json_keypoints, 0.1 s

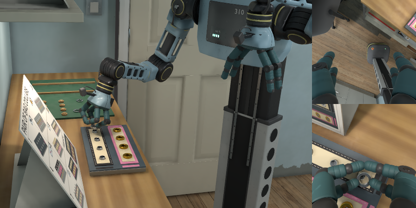R 494 -285 904, 42 -5 -91, -12 -99 0, 0, tips 19 -6 109, 19 7 109, -19 17 108, -19 -18 109. L 432 290 1209, 0 0 -100, 0 -100 0, 112, tips 19 66 131, 19 -66 131, -19 -66 131, -19 66 131. Base. Camera 1326 814 1494, -68 -65 -34, -70 71 5
{"right": {"points": [444.4, -278.7, 1013.1, 495.4, -274.7, 904.1, 493.0, -294.5, 904.1], "thumb": [18.6, -5.7, 108.6], "index": [18.6, 7.2, 108.6], "middle": [-18.6, 17.1, 108.3], "ring": [-18.6, -17.6, 108.6]}, "left": {"points": [431.9, 290.0, 1328.7, 431.8, 224.0, 1208.8, 431.7, 355.7, 1208.6], "thumb": [18.6, 66.1, 131.0], "index": [18.6, -66.1, 131.0], "middle": [-18.6, -66.1, 131.0], "ring": [-18.6, 66.1, 131.0]}, "base": [0.0, 0.0, 0.000]}

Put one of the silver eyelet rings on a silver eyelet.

{"right": {"points": [447.8, -273.4, 1012.5, 499.4, -267.4, 903.9, 497.4, -287.5, 903.7], "thumb": [18.6, -5.2, 107.7], "index": [18.6, 5.4, 107.4], "middle": [-18.6, 15.2, 107.2], "ring": [-18.6, -15.8, 107.9]}, "left": {"points": [431.6, 289.8, 1328.8, 431.4, 223.8, 1208.9, 431.3, 355.5, 1208.7]}}
